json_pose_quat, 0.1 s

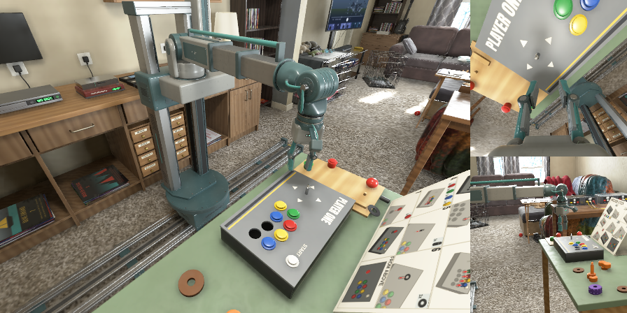R 778 -168 127, 0 0 -100, -74 -67 1, 38. Base. Camera 1004 -672 513, -57 60 -57, 72 69 1
{"arm": {"position": [0.778, -0.168, 0.127], "rotation": [0.003, 0.914, -0.406, -0.001], "gripper": 0.038}, "base": [0.000, 0.000, 0.000]}

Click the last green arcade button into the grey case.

{"arm": {"position": [0.762, -0.104, 0.127], "rotation": [0.001, 0.914, -0.406, -0.001]}}
